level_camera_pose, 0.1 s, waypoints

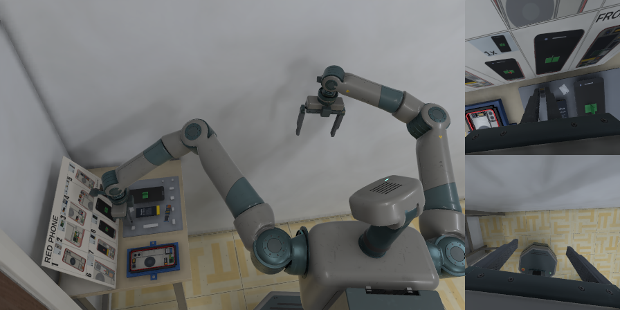R 371 936 933, 0 100 0, 100 0 -2, 128. L -367 1206 669, 0 100 0, -11 0 99, 15. Base. Camera 1225, 3 76 65, 100 -4 0
R593734483500600500600500498128 L408801417500600500489500599015 B500500500

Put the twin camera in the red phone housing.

L408796417500600500488500599010
